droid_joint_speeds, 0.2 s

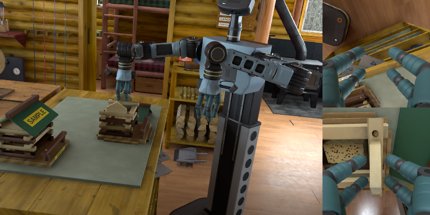R joints 77 42 -69 88 -100 101 -1, 528 -209 157, 0 1 -100, -70 -71 -1, 25, tips 19 -21 130, 19 20 130, -19 20 130, -19 -21 130. L joints 94 55 -79 91 -87 104 59, 506 288 236, 0 0 -100, 93 37 0, 32, tips 19 24 131, 19 -24 131, -19 -24 131, -19 24 131. Torso joints 773. Base. Camera 1328 992 629, -62 -71 -34, -77 63 8

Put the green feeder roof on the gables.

[0.25, 0.27, 0.08, 0.26, 0.28, 0.26, 0.10, 0.73, 0.000, -0.013, 0.005, 0.000, 0.010, 0.005, 0.000, 0.009, 0.005, 0.000, -0.009, 0.005, 0.00, 0.00, 0.00, 0.00, 0.00, 0.00, 0.00, 0.71, 0.000, 0.000, 0.000, 0.000, 0.000, 0.000, 0.000, 0.000, 0.000, 0.000, 0.000, 0.000, -0.001, 0.000, 0.000, 0.00]
